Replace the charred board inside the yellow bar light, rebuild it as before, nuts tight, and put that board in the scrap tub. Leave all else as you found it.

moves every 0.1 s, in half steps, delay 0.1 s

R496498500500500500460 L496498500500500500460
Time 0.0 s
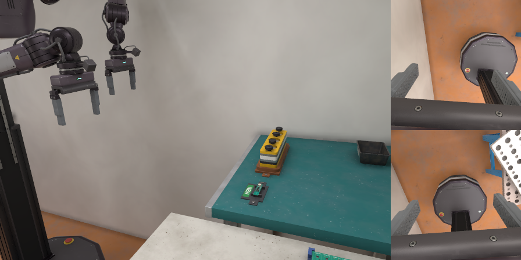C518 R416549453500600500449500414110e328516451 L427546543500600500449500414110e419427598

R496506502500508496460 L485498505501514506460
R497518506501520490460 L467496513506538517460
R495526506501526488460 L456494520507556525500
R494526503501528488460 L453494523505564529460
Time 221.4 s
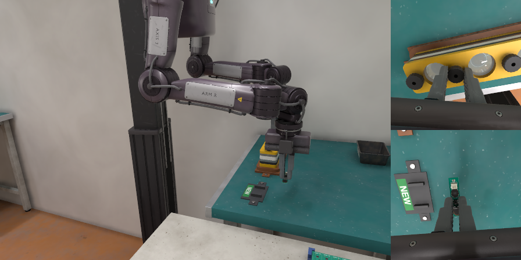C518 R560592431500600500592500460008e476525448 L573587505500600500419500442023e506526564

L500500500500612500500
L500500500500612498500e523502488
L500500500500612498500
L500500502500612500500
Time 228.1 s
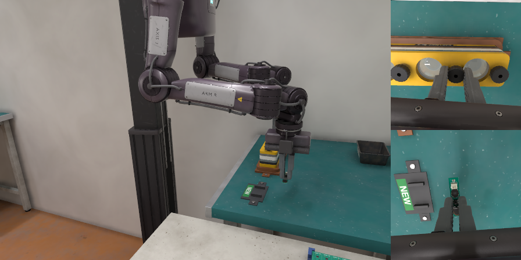C518 R560592431500600500592500460008e476525448 L573588505500600500565500576022e511526559

L498498502500614500500
L498498504500612500500
L498498504500612500500
L498498502500614500500
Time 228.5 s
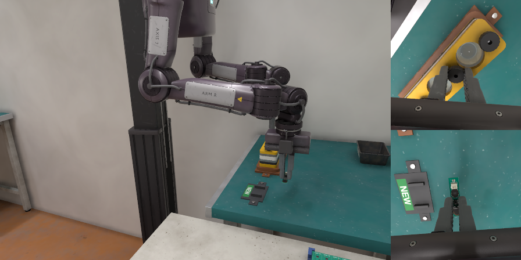C518 R560592431500600500592500460008e476525448 L573588505500600500600500500022e508526563

L500498502500614500500
L500498502500614500500
L500498502500614500500
L500498502500612500500
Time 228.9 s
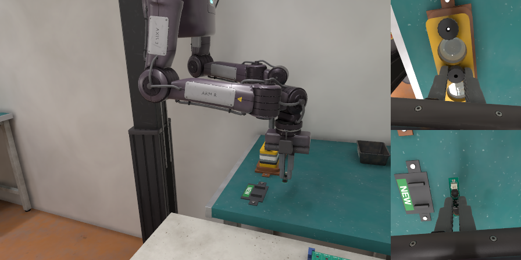C518 R560592431500600500592500460008e476525448 L573588505500600500563500423022e506526565

L500498502500612500500
L500498502500612500500
L500498502500612500500
L498498502500612500500
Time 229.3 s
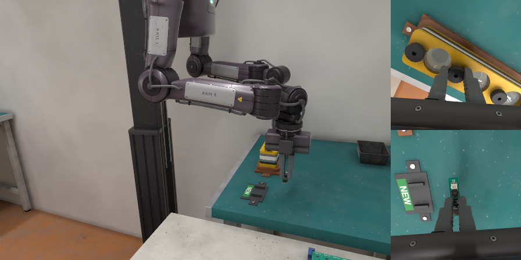C518 R560592431500600500592500460008e476525448 L573588505500600500482500402022e505526565

L498498502500612500500
L498498500500612500500
L498498500500612500500
L498498500500612500500
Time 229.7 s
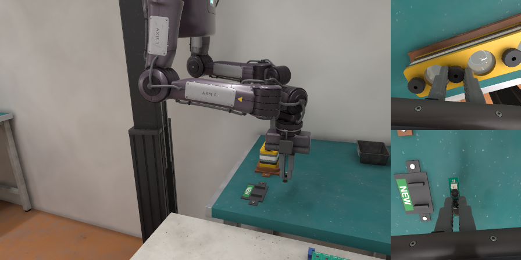C518 R560592431500600500592500460008e476525448 L573588505500600500413500451022e506526564

L498498500500612500500
L498498500500612500500
L498498500500612500500e528502485
L498498500500612500500
